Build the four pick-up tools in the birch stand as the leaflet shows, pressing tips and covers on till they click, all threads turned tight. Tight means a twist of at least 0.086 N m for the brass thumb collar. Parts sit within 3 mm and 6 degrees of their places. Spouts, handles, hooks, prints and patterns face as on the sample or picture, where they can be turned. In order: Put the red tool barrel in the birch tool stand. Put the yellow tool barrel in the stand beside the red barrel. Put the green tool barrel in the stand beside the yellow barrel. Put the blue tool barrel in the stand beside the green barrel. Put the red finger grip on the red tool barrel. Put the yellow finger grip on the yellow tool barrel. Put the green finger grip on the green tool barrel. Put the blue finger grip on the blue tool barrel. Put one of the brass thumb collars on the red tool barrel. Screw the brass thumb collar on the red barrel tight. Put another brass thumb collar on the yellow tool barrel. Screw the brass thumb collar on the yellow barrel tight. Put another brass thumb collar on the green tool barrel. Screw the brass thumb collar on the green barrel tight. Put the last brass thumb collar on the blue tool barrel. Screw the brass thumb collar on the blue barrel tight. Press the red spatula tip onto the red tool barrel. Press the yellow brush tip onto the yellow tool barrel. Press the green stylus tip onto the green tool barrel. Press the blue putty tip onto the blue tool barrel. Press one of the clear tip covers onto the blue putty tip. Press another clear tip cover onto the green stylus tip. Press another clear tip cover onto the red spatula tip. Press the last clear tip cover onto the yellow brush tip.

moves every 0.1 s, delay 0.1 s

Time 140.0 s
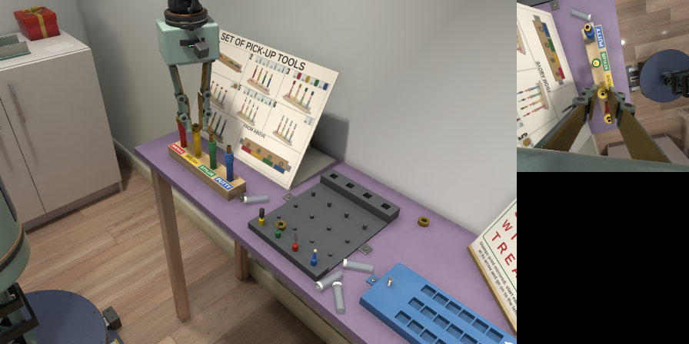C536 R462624473499600500404499471024e418432456

R500500500500542500500
R500500500500542500500
R500500500500542500500
R500500500500542500500
R500500500500542500500
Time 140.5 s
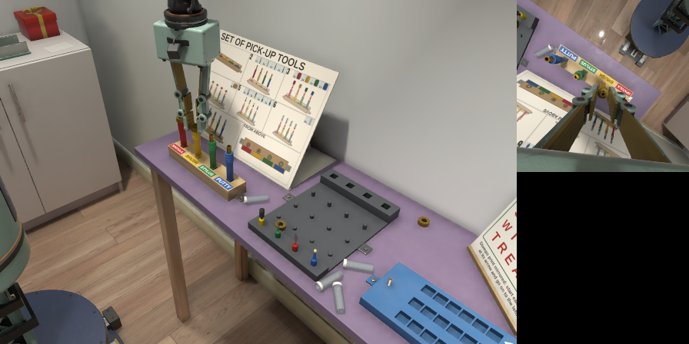C536 R462624473500600500411500546024e418432456

R500500500500537500510
R500500500500521500508
R500500500500507500500
hold
R500500500500495500500
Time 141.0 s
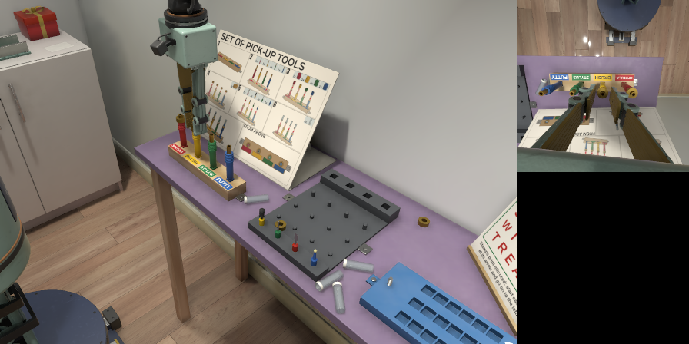C536 R462624473500600500444500583032e418432456

R500500500500479500500
R500500500500465500500
R500500500500459500500
R500500500500458500500
R500500500500457500500
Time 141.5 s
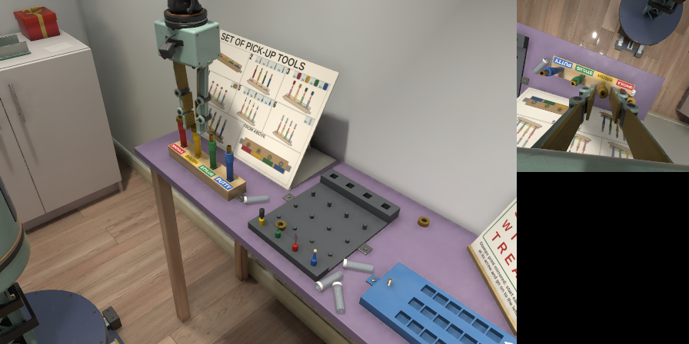C536 R462624473500600500415500553032e418432456

R500500500500458500500
R500500500500458500500
R500500500500458500500
R500500500500458500500
R500500500500458500500
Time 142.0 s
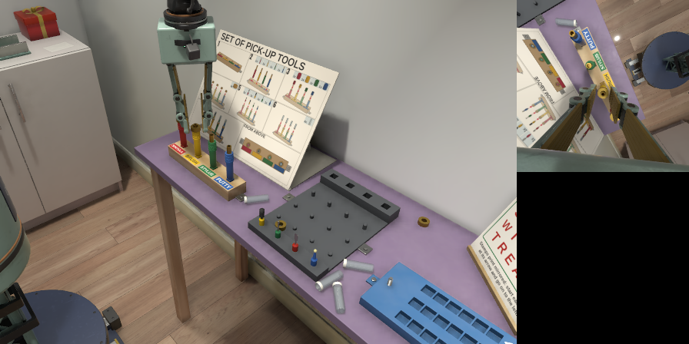C536 R462624473500600500402500479032e418432456

R500500500500458500500
R500500500500458500500
R500500500500458500500
R500500500500458500500
R500500500500458500500
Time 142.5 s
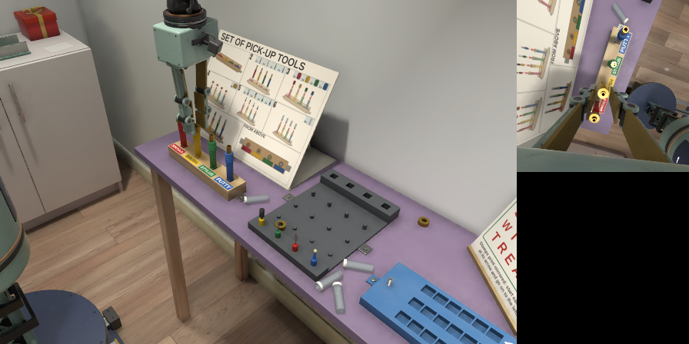C536 R462624473500600500445500417032e417432456

R500500500500458500500
R500500500500458500500
R500500500500459500500
R500500500500459500500
R500500500500458500500
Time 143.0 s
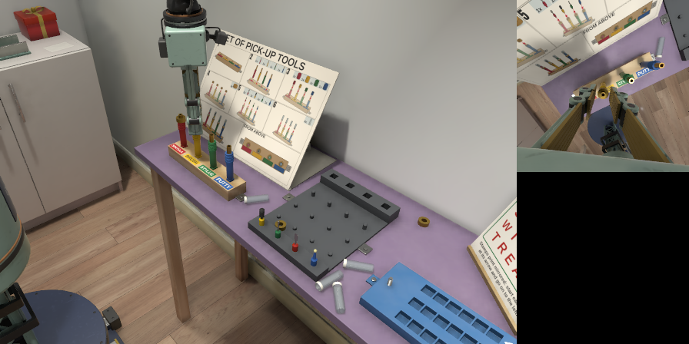C536 R462624473500600500518500402032e417432456

R500500500500458500500
R500500500500458500500
R500500500500458500500
R500500500500458500500
R500500500500458500500
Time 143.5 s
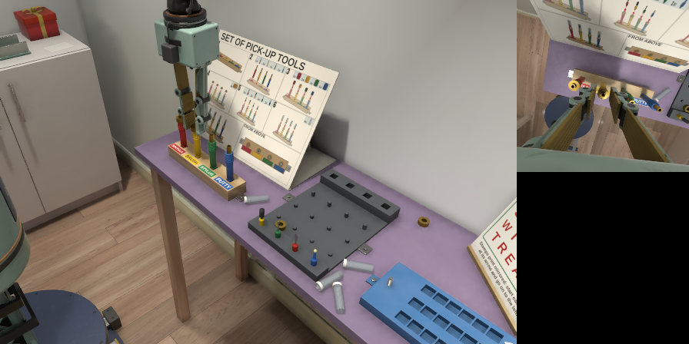C536 R462624473500600500581500441032e418432456

R500500500500458500500
R500500500500458500500
R500500500500458499500
R500500500500458499500
R500500500500458500500
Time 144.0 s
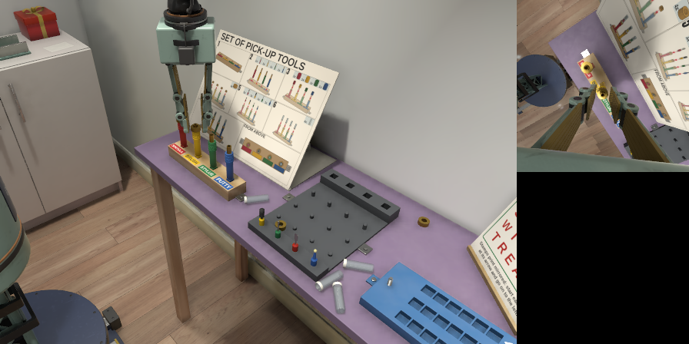C536 R462624473500600500599500514032e418432456

R500500500500458500500
R500500500500458500500
R500500500500458500500
R500500500500458500500
R500500500500458500500
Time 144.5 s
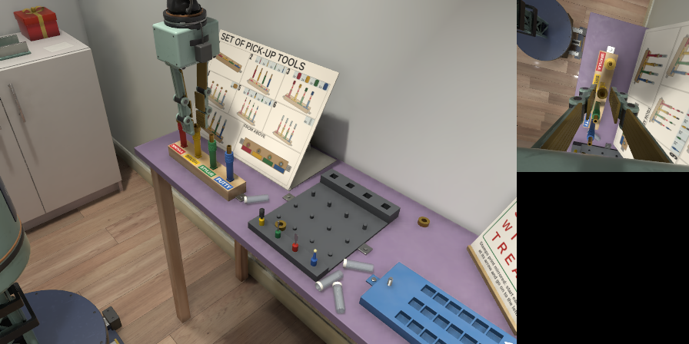C536 R462624473500600500561500579032e418432456

R500500500500458500500
R500500500500458500500
R500500500500466500500
R500500500500482500500
hold
